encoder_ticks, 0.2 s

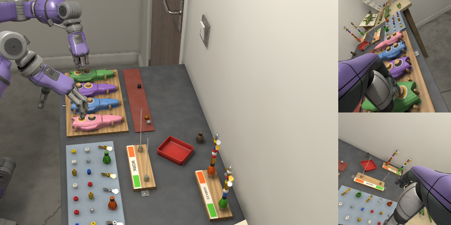R joints 129 59 -61 107 -103 98 -136, 521 -255 302, 0 0 -100, 100 0 0, 96, tips 15 -12 123, 21 106 124, 4 106 125, -13 107 122. L joints 46 68 -8 118 92 -75 -29, 429 263 67, 0 0 -100, -50 86 -1, 0, tips 21 -44 81, 17 -46 124, 6 -44 74, -10 -40 66. Torso joints 380. Base. Camera 828 -1165 1088, -2 76 -65, 100 7 6
3511,2715,1356,3263,879,3163,495,96,15,-12,123,21,106,124,4,106,125,-13,107,122,2573,2817,1954,3395,3099,1199,1723,0,21,-44,81,17,-46,124,6,-44,74,-10,-40,66,380,0,0,2048

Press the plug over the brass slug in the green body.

3511,2711,1354,3260,877,3164,496,96,15,-12,123,21,106,124,4,106,125,-13,107,122,2547,2810,1951,3386,3084,1216,1704,0,22,-45,81,17,-48,125,7,-43,75,-10,-40,66,380,0,0,2048
